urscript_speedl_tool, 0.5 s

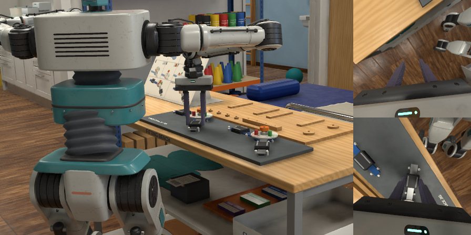R 48 484 1877, 0 100 0, -98 0 20, 43. L -401 361 2122, 0 100 0, 15 0 -99, 50. Base. Camera 522, -1 24 97, 100 4 0

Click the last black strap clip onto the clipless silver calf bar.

speedl(in_tool([0.000, 0.000, 0.000, 0.00, 0.00, 0.00]), a=5) # right
rq_move(139) # right
speedl(in_tool([0.000, 0.000, 0.000, 0.00, 0.00, 0.00]), a=5) # left
rq_move(155) # left
set_base([0.000, 0.000, 0.000])
